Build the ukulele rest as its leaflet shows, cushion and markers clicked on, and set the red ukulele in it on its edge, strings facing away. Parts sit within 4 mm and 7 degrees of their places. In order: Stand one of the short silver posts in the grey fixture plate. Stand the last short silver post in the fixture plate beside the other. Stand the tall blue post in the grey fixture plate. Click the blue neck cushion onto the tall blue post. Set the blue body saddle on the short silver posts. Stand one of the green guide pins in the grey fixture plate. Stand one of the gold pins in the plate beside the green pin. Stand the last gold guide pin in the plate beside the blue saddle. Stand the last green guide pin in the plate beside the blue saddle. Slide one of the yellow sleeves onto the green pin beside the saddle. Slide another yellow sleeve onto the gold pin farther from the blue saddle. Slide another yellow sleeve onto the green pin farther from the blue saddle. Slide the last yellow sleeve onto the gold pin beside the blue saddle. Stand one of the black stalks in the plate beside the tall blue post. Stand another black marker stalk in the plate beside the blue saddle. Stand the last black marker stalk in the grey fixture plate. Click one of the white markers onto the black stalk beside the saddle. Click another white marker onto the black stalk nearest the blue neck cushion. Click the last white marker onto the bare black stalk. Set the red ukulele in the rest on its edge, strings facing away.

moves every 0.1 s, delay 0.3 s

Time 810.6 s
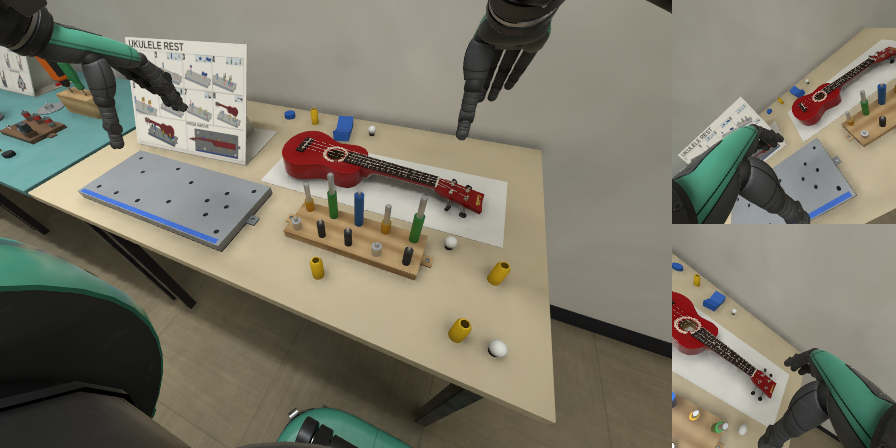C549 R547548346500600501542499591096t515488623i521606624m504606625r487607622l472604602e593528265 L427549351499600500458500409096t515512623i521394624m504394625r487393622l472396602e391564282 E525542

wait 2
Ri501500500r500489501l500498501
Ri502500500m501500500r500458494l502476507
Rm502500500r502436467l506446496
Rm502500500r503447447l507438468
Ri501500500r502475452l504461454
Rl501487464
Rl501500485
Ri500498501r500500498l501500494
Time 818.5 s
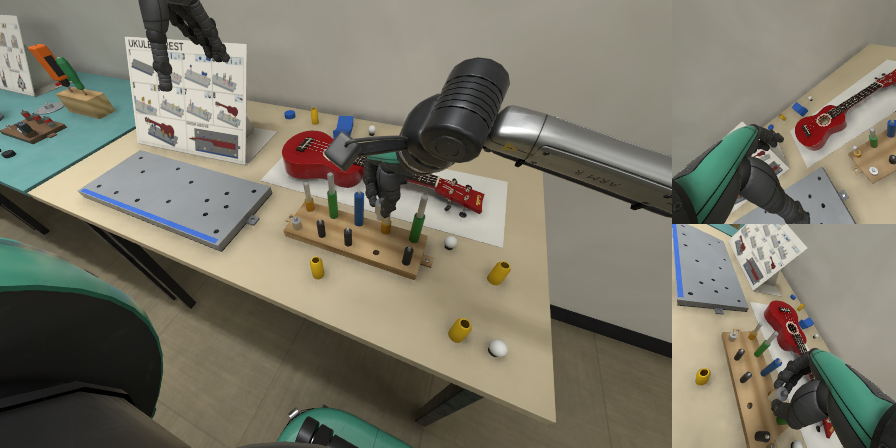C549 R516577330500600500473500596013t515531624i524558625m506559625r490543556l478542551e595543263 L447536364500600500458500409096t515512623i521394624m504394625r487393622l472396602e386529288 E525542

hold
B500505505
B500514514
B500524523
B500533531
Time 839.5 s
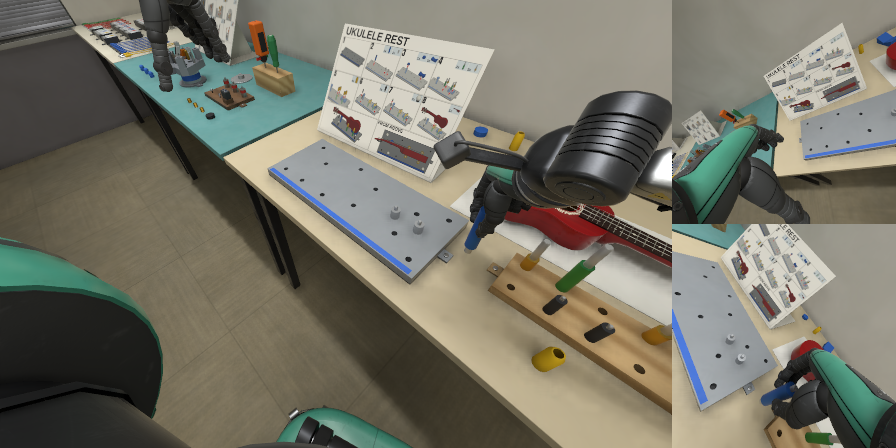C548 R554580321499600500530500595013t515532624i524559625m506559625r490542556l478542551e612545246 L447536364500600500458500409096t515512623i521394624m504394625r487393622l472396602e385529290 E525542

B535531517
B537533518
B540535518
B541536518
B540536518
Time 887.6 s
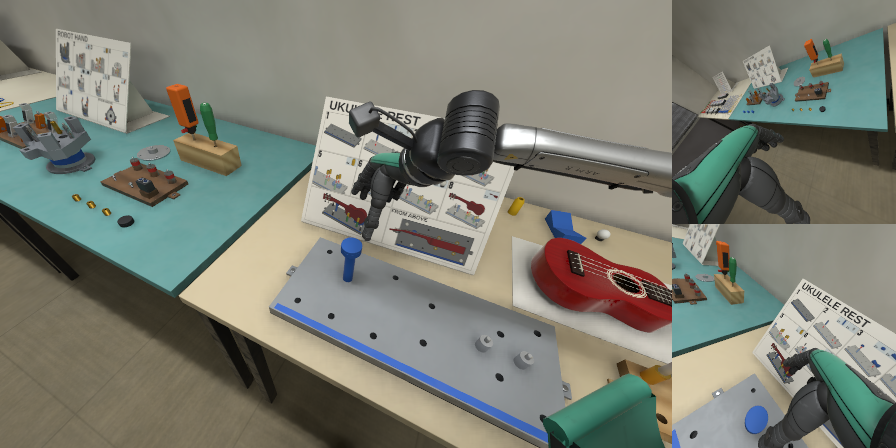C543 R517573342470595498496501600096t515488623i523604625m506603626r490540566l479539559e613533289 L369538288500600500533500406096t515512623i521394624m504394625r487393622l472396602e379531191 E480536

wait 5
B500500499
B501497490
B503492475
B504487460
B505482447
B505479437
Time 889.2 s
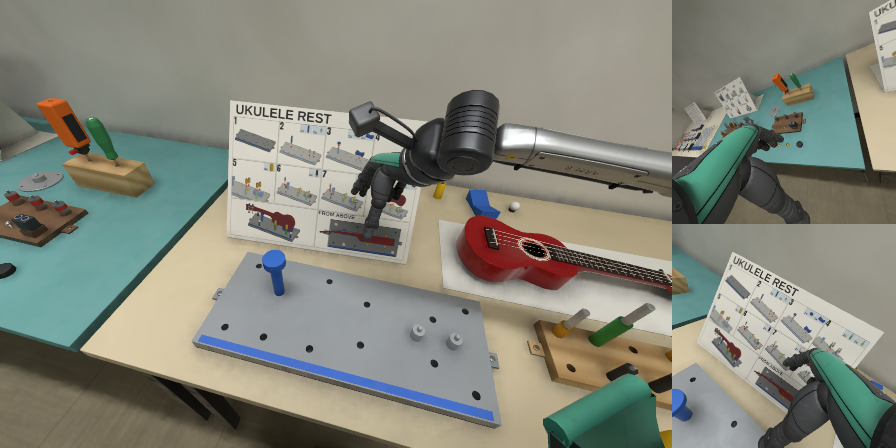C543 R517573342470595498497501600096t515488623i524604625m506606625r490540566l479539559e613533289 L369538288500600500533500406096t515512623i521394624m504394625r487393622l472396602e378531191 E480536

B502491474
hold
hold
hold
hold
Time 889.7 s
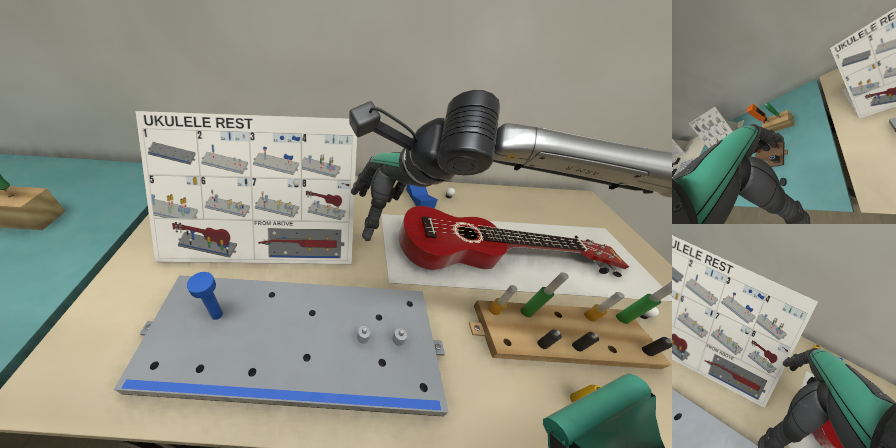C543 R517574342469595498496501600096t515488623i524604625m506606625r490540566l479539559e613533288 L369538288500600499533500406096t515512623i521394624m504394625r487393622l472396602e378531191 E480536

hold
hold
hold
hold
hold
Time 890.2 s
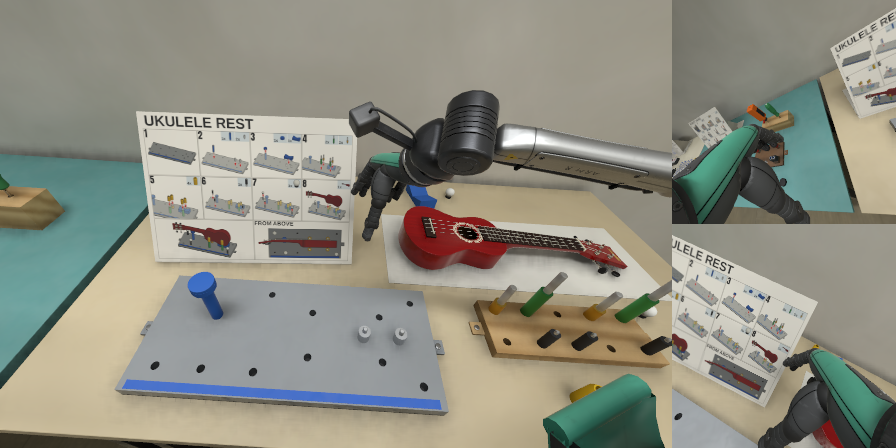C543 R517573342470595498497501600096t515488623i524604625m506606625r490540566l479539559e613533289 L369538288500600500533500406096t515512623i521394624m504394625r487393622l472396602e378531191 E480536

hold
hold
hold
hold
hold
hold
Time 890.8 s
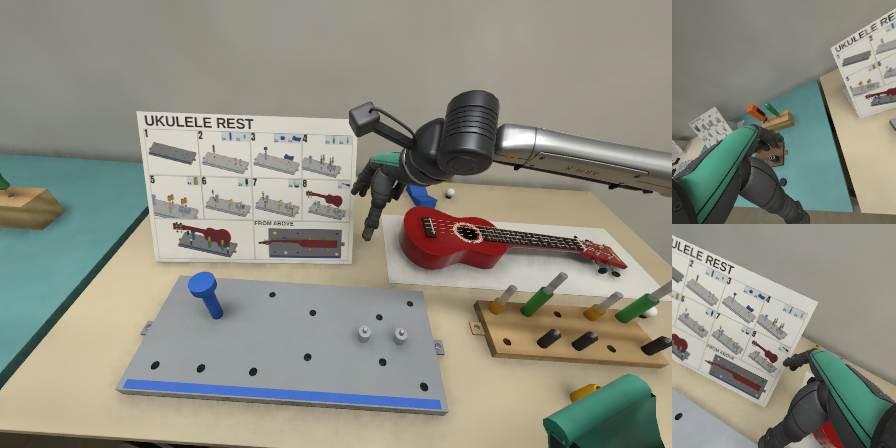C543 R517573342470595498496501600096t515488623i524604625m506606625r490540566l479539559e613533289 L369538288500600500533500406096t515512623i521394624m504394625r487393622l472396602e379531191 E480536

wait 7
R505496507500503500500t500506502i500498501m500498500
R512493515500507500500t500513502i500493501m500493500
R519498524500512500500t500516501i500488500m500488500
R524506530500515499500i500489500m500488500
R524512531500517499500t500503499i500497499m500490500
R523513530500518499500t500501500i500497500m500495500
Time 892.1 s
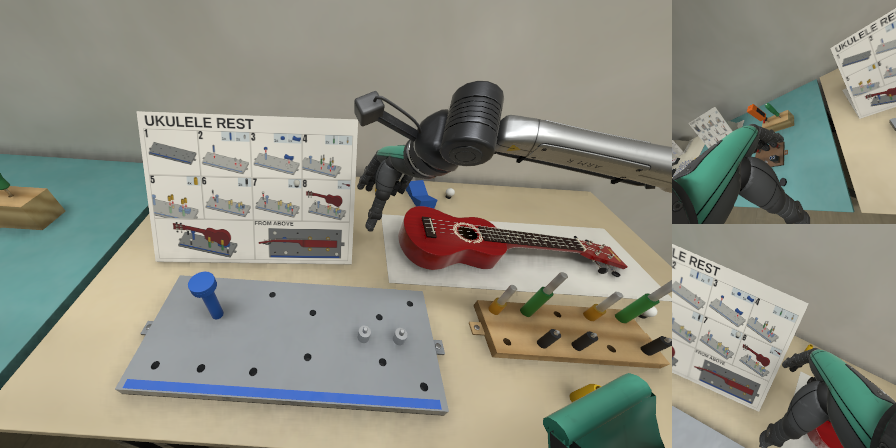C543 R522572348470595501507501600084t515499625i523596626m506599625r490540566l479539559e614533289 L369538288500600500533500406096t515512623i521394624m504394625r487393622l472396602e379531191 E480536

R522513528500518499500m500497500
R521512526500518499500
R519512525500518499500
R519511525500518499500
R519511525500518499500
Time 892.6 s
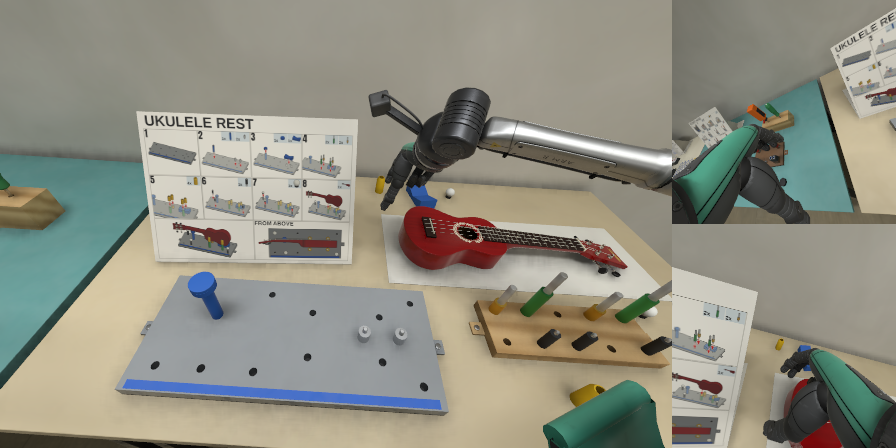C543 R534579364473596510538501592071t515504624i523590626m506590625r490540566l479539559e612535291 L369538288500600500533500406096t515512623i521394624m504394625r487393622l472396602e379531191 E480536

R518511524500518499500
R518511524500518499500e489499512
R519511524500518499500
R519510525500518499500
R519511525500518499500
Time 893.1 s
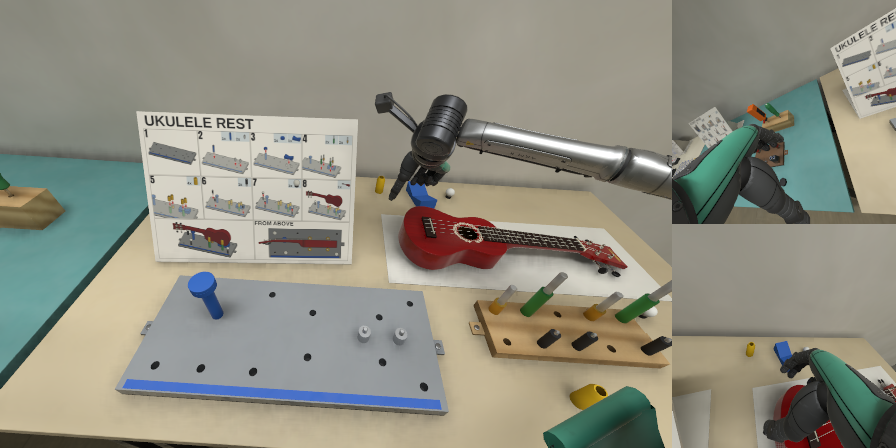C543 R545585378478596517567502574071t515504624i523589626m506590625r490540566l479539559e606535298 L370538288500600500533500406096t515512623i521394624m504394625r487393622l472396602e379531191 E480536

R519512526500518499500
R520513526500518499500
R520514528501518499500
R521515529501518499500
R522518530500517499500
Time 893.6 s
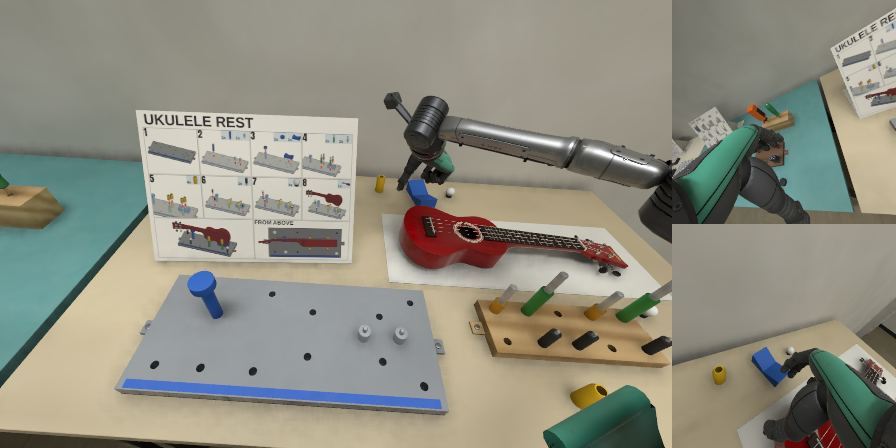C543 R556591392486596522588502548071t515504624i523589626m506590625r490540566l479539559e597537305 L370537288500600500533500406096t515512623i521394624m504394625r487393622l472396602e379531191 E480536

R521522528500515499500
R515522520500511499500
R508518511501506499500
R503510504
R501503501501501500500
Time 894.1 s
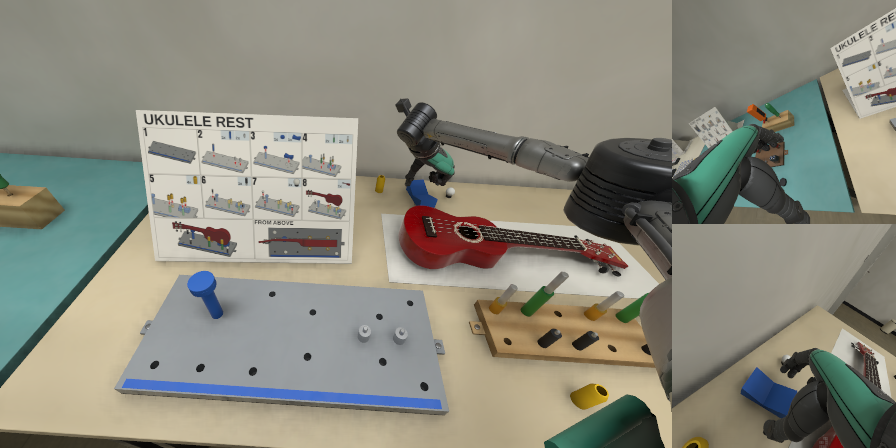C543 R567602406494597524598501520071t515504624i523589626m506590625r490540566l479539559e582542313 L370538288500600500533500406096t515512623i521394624m504394625r487393622l472396602e379531191 E480536

hold
hold
hold
hold
hold
R501500500
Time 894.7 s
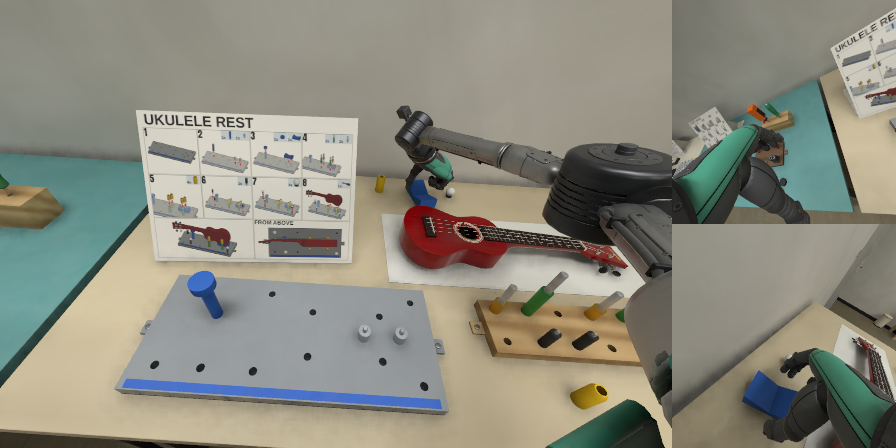C543 R568604408495596526598500518071t515504624i523589626m506590625r490540566l479539559e580543314 L370538288500600500533500406096t515512623i521394624m504394625r487393622l472396602e379531191 E480536

hold
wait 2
R501509500t500505500i500496500m500495500
R502518501
R501521501499500500500i500496500m500495500
R500517500t500504500i500496500m500495500
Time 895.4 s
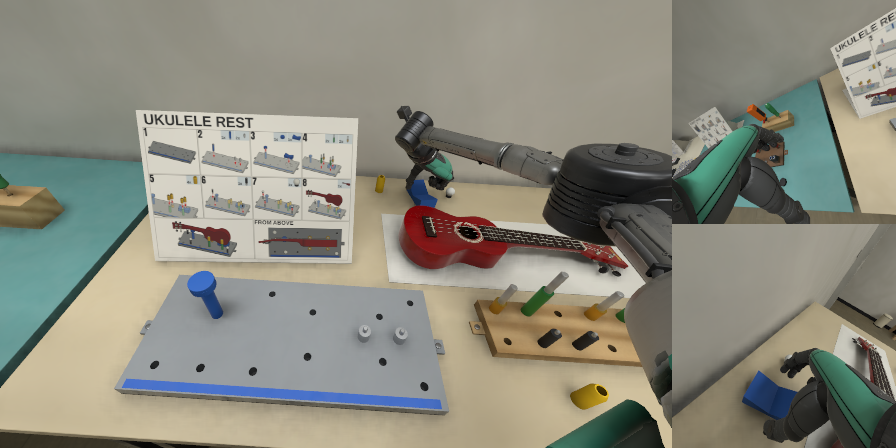C543 R568606408495597526598500518069t515505624i523589626m506589625r490540566l479539559e580544314 L370538288500600500533500406096t515512623i521394624m504394625r487393622l472396602e379531191 E480536

R500509500t500504500i500496500m500495500
R500503500t500504500i500496500m500495500
Rt500504500i500495500m500495500
Rt500504500i500495500m500495500
Rt500504500i500495500m500495500
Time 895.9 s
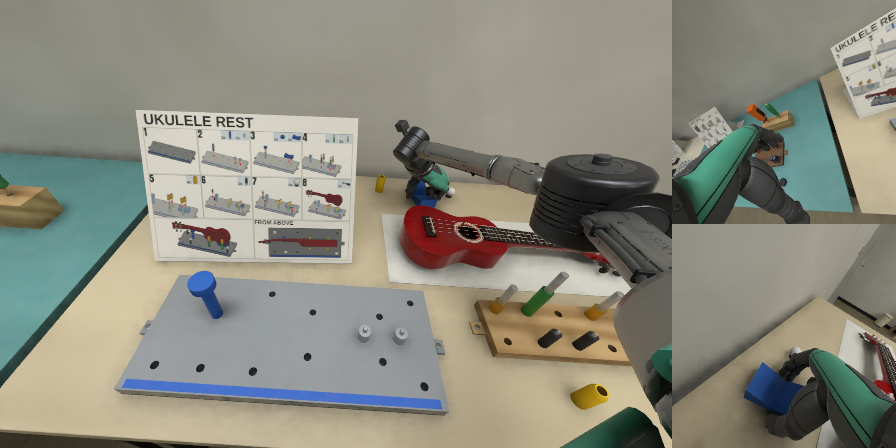C543 R569613408495597525598500518055t515512624i523582626m506581625r490540566l479539559e577547314 L370538288500600500533500406096t515512623i521394624m504394625r487393622l472396602e379531191 E480536

Rt500504500i500495500m500495500
Rt500504500i500495500m500501500
Rt500502500i500499500m500499500
Rt500509499i500497499m500496499r500500499l500500499
Rt501515497i500493498m500492498r500500497l500500497
Rt501517497i499491499m500491498l501500497
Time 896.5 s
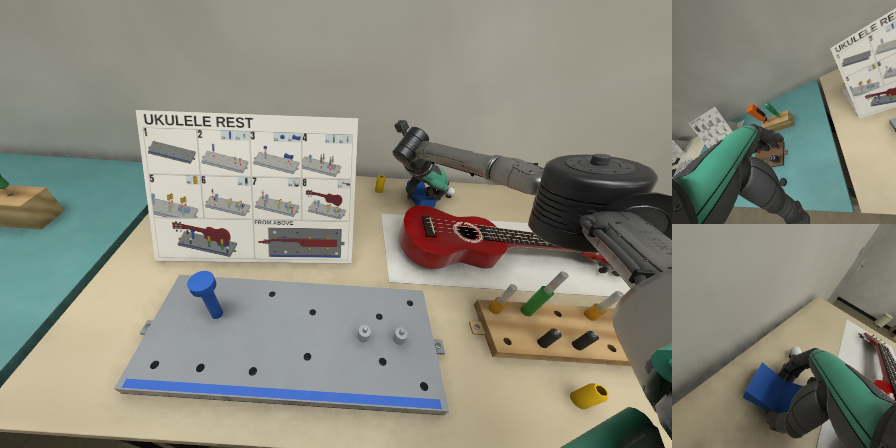C543 R569613408495597525598500518046t515516625i523576626m506577625r490540566l479539559e577547315 L370538288500600500533500406096t515512623i521394624m504394625r487393622l472396602e379531191 E480536

Rt501517497i499490499m499490498r500500497
Rr500500497l501501497
hold
R500498499m500491498r500500497
R498489497500499500500r500500497l500500498
R494477495500496500500
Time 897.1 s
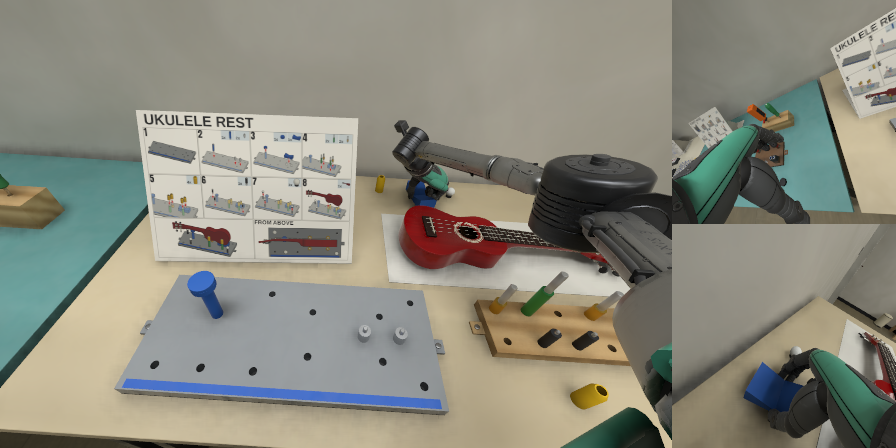C543 R569613408495597525598500518043t515517624i523575626m506575625r491540561l480540555e577547314 L370538288500600500533500406096t515512623i521394624m504394625r487393622l472396602e379531191 E480536

R485466489500491500500
R477461483500487500500r499501498l500501499
R471461478500484500500
R468463476500483501500
R468466477500483501500t502518497r500501499l500501499
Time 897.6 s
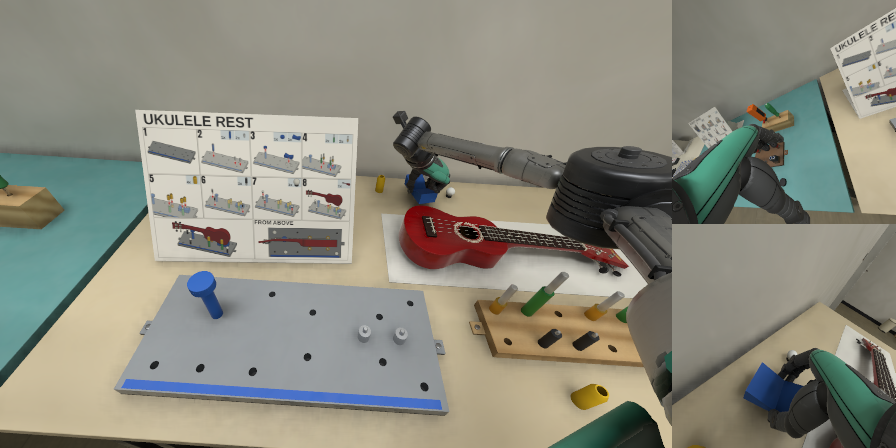C543 R562600404493597524595500530043t515517624i523575626m506575625r491540558l479540553e586541312 L370538288500600500533500406096t515512623i521394624m504394625r487393622l472396602e379531191 E480536

R469469478499485500500
R475474482499489500500
R483481488500494500500r500502499
R491491494500497500500
hold
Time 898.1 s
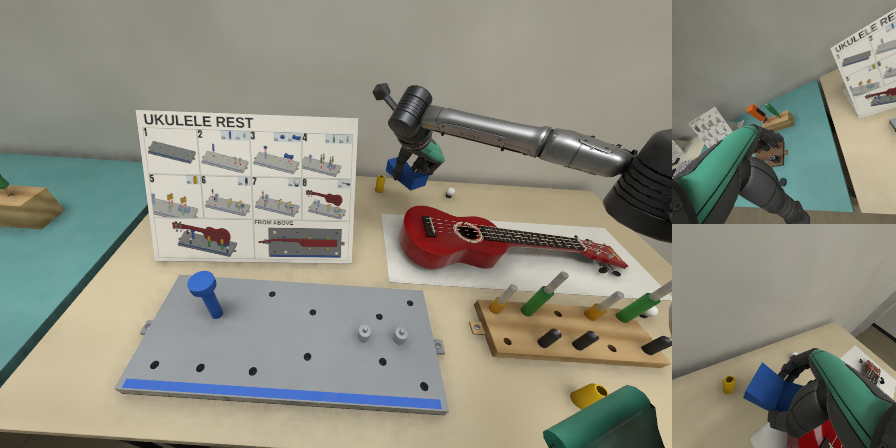C543 R547584393487597522584500554043t515517624i523575626m506575625r490541557l478541551e593535308 L370538288500600500533500406096t515512623i521394624m504394625r487393622l472396602e379531191 E480536

hold
R500499500
B499500499
B494499491
R500499499 B484498477
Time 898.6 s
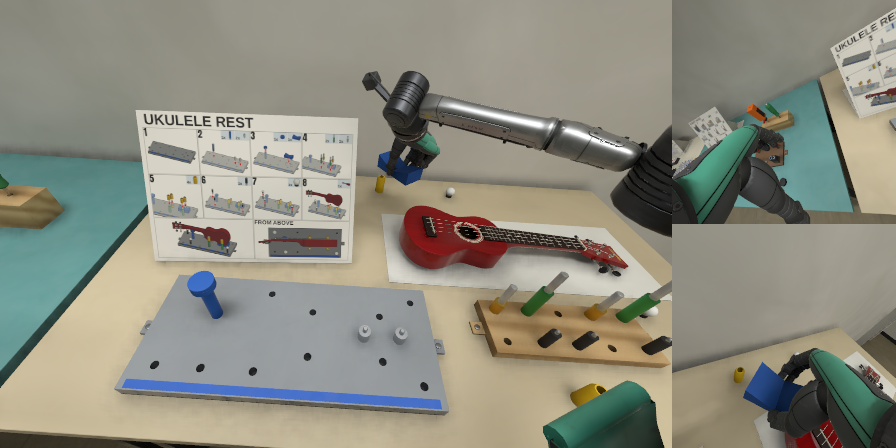C543 R544581390486597521582499557043t515517624i523575626m506575625r490543556l478541551e593535308 L370538288500600500533500406096t515512623i521394624m504394625r487393622l472396602e379531191 E480536

R502498498500500501500 B472497461
B462496448
B456496438
B452496433
R499499499 B452496433
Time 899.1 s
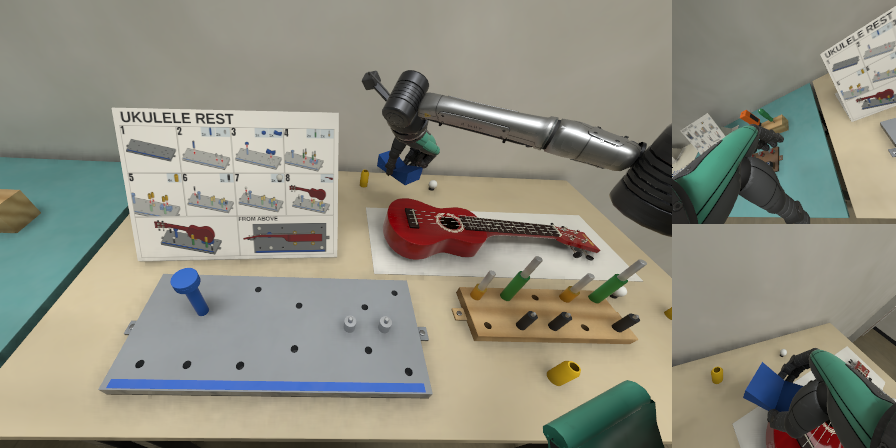C543 R544581390486597521582500557043t515517624i523575626m506575625r490543556l478541551e597534303 L370538288501600499533499406096t515512623i521394624m504394625r487393622l472396602e380531191 E480536

B456496438
B462496446
B471497459
B482498474
hold
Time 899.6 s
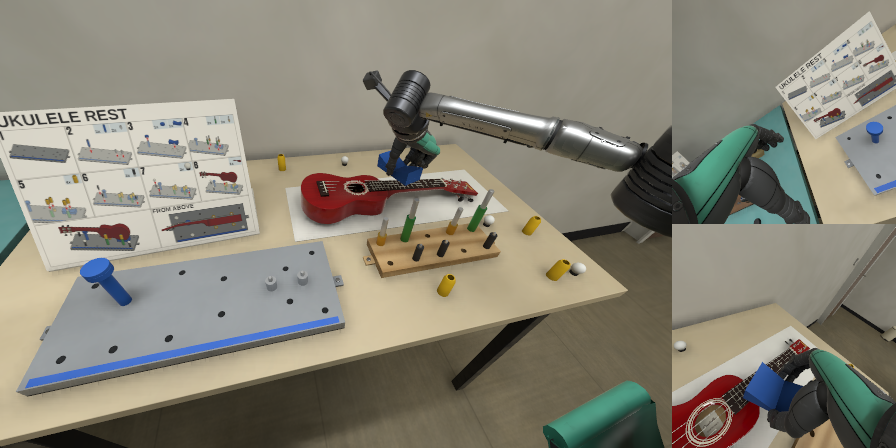C543 R543581390485597521582500557043t515517624i523575626m506575625r490543556l478541551e593535308 L369537288500600500533500406096t515512623i521394624m504394625r487393622l472396602e378531191 E480536

hold
hold
hold
hold
hold
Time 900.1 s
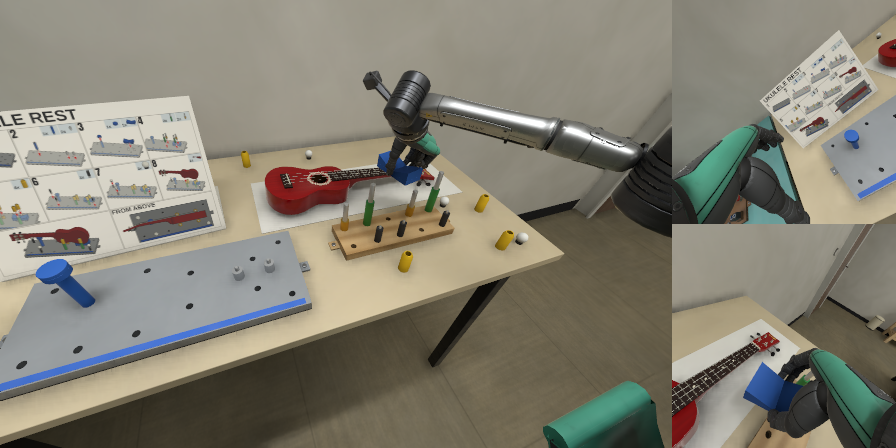C543 R543581390485597521582500557043t515517624i523575626m506575625r490543556l478541551e594535308 L370538288500600500533500406096t515512623i521394624m504394625r487393622l472396602e379531191 E480536

hold
hold
R498488499500498500500
R494475495500496500500
R483471487500491500500
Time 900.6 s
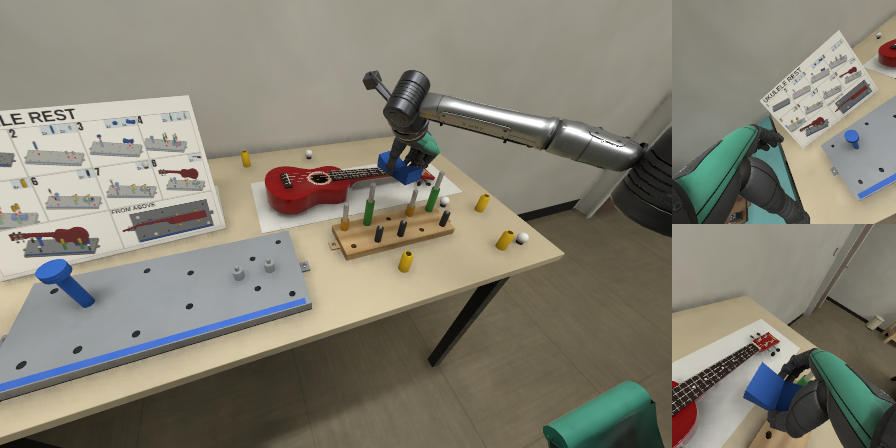C543 R543581390485597521582500557043t515517624i523575626m506575625r490543556l478541551e593535308 L370538288500600500533500406096t515512623i521394624m504394625r487393622l472396602e379531191 E480536

R470476478500487500500
R462488472500484500500
R458501470500482500500
R459509471499481500500
R461510472499480501500
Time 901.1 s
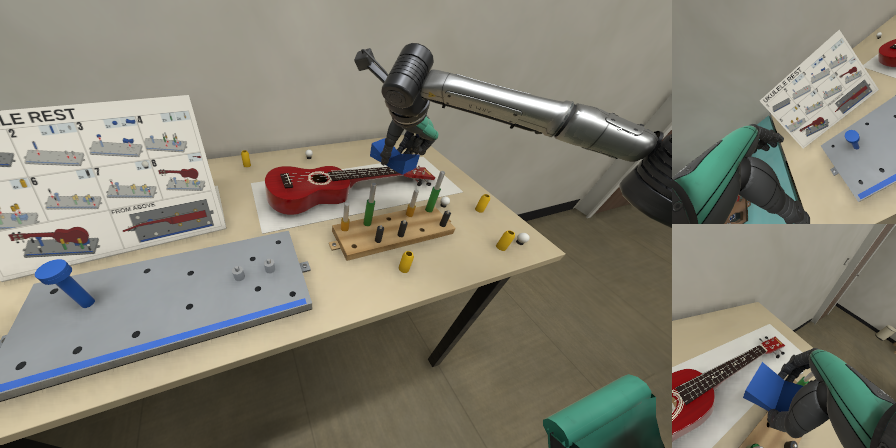C543 R534570384482597519572500569043t515517624i523575626m506575625r490543556l478541551e594531308 L370537288500600500533500406096t515512623i521394624m504394625r487393622l472396602e379531191 E480536

R462510473500480501500
R463510474500481500500
R464510474499481500500e493500504
R464510474499481501500
R464509474500481501500
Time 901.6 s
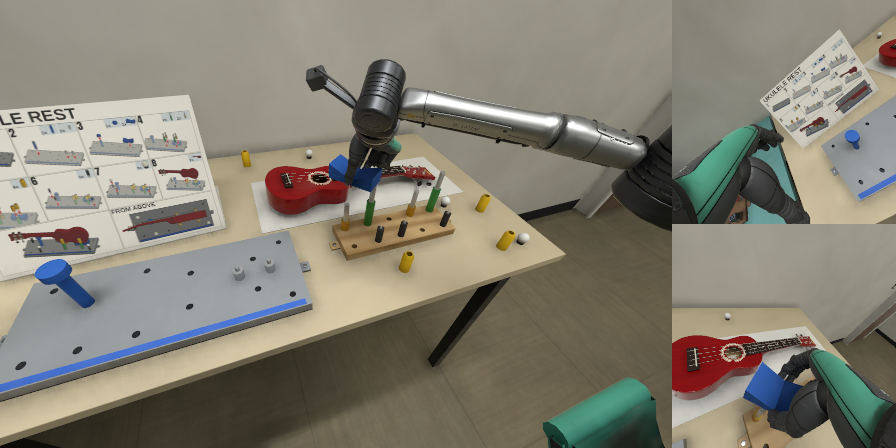C543 R511575368477597512543500590043t515517624i523575626m506575625r490543556l478541551e591534309 L370538288500600500533500406096t515512623i521394624m504394625r487393622l472396602e379531191 E480536

R464510474500480500500
R463509474500480500500
R462510473500481501500
R460512472500481501500
R459515471500482501500
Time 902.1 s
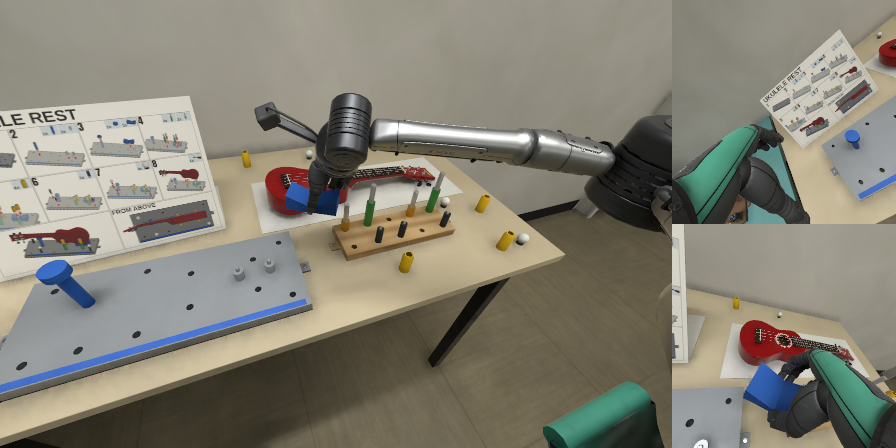C543 R491581354475597502508500600043t515517624i523575626m506575625r490543556l478541551e585535312 L370538288500600500533500406096t515512623i521394624m504394625r487393622l472396602e379531191 E480536

R463522474500483501500
R469529478500485501500e480509506
R480528486500490500500e486508504
R491523493500494500500
R498513498
